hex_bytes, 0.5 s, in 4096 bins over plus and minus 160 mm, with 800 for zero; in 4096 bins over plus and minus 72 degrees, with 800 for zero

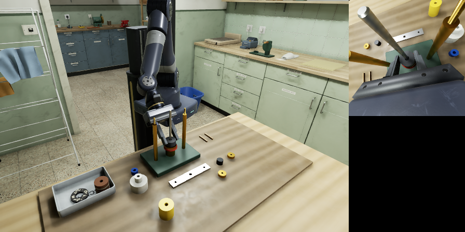R -10 444 630, 41 71 -57, -82 1 -58, 39. Base. Camera 1360, 0 48 88, 100 -1 0

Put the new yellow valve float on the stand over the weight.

7EE802815800800800819800800800
